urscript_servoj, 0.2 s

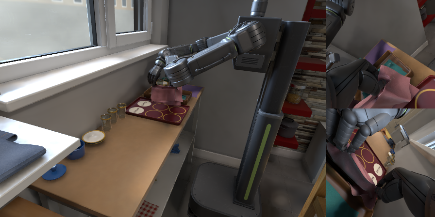R joints 65 26 -82 77 90 -45 -54, 569 -14 112, 24 3 -97, -1 100 3, 0, tips 17 39 100, 19 48 106, 4 30 101, -11 39 102, -23 40 92. L joints 58 32 -81 106 -108 54 157, 421 -16 112, 5 1 -100, 0 100 1, 0, tips 16 -38 100, 15 -49 105, 4 -37 104, -11 -38 103, -23 -39 92. Torso joints 773. Base. Camera 114 1102 514, 29 -86 -43, -94 -34 5
servoj([1.1377, 0.4596, -1.4308, 1.3415, 1.5701, -0.7880, -0.9494]) # right
rq_move(255) # right
set_thumb([0.017, 0.039, 0.100]) # right
set_index([0.019, 0.048, 0.106]) # right
set_middle([0.004, 0.030, 0.101]) # right
set_ring([-0.011, 0.039, 0.102]) # right
set_little([-0.023, 0.040, 0.092]) # right
servoj([1.0086, 0.5562, -1.4116, 1.8423, -1.8831, 0.9376, 2.7435]) # left
rq_move(255) # left
set_thumb([0.016, -0.038, 0.100]) # left
set_index([0.015, -0.049, 0.105]) # left
set_middle([0.004, -0.037, 0.104]) # left
set_ring([-0.011, -0.038, 0.103]) # left
set_little([-0.023, -0.039, 0.092]) # left
set_torso([0.773])
set_base([0.000, 0.000, 0.0000])

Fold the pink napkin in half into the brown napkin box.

servoj([1.0890, 0.5116, -1.3969, 1.3353, 1.6236, -0.7721, -1.0560]) # right
set_thumb([0.017, 0.060, 0.088]) # right
set_index([0.016, 0.025, 0.095]) # right
set_middle([0.005, 0.028, 0.100]) # right
set_little([-0.023, 0.041, 0.092]) # right
servoj([0.9989, 0.4743, -1.4323, 1.7791, -1.9320, 0.9371, 2.7750]) # left
set_thumb([0.017, -0.059, 0.088]) # left
set_index([0.017, -0.029, 0.096]) # left
set_middle([0.005, -0.028, 0.099]) # left
set_little([-0.023, -0.040, 0.092]) # left
